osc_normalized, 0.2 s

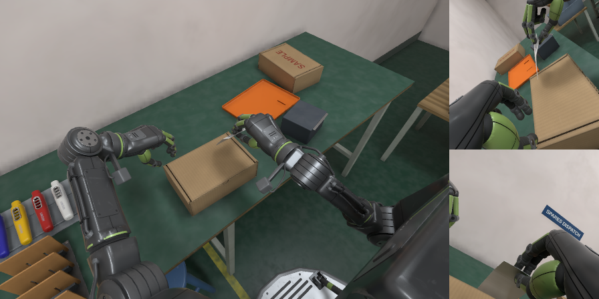R 499 -25 943, 76 3 -65, 65 -5 76, 0, tips 15 40 123, 24 53 125, 6 53 124, -10 43 57, -22 41 52. L 582 165 906, 6 -26 -96, -10 96 -27, 28, tips 15 -25 124, 24 -68 126, 6 -68 126, -10 -40 66, -22 -39 60. Base. Camera 136 282 1445, 52 -37 -77, -61 -79 -3

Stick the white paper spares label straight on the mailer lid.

[0.074, 0.281, -0.030, 0.012, -0.006, -0.052, 1.00, 0.000, 0.000, 0.000, 0.000, 0.000, 0.000, 0.000, 0.000, 0.000, 0.000, 0.000, 0.000, 0.000, 0.000, 0.000, 0.002, 0.001, -0.002, 0.000, 0.000, 0.000, 0.43, 0.000, 0.000, 0.000, 0.000, 0.000, 0.000, 0.000, 0.000, 0.000, 0.000, 0.000, 0.000, 0.000, 0.000, 0.000, 0.000, 0.000, 0.000]
